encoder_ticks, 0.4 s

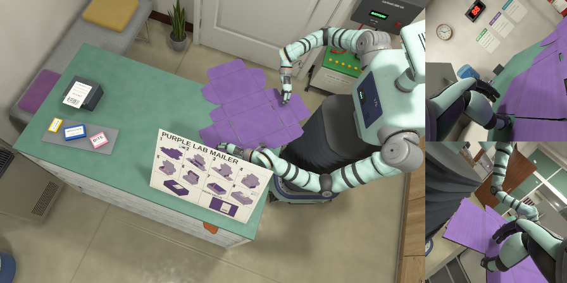R joints 15 49 -19 121 113 -81 -27, 342 -148 893, 1 27 -96, 3 96 27, 40, tips 13 13 104, 18 66 105, 4 65 105. L joints 34 13 -9 87 35 -51 10, 640 130 906, 46 -18 -87, -81 31 -50, 40, tips 12 -13 105, 18 -66 105, 4 -66 105. Torso joints 266. Base. Camera 784 575 2101, -8 -38 -92, -100 1 8
2219,2605,1832,3428,3337,1131,1736,40,13,13,104,18,66,105,4,65,105,2432,2200,1946,3038,2450,1466,2167,40,12,-13,105,18,-66,105,4,-66,105,266,0,0,2048

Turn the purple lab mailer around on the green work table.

2217,2614,1843,3415,3357,1128,1721,41,13,12,104,18,66,105,4,65,105,2410,2206,1936,3083,2474,1420,2176,40,13,-13,105,18,-66,105,4,-65,105,266,0,0,2048
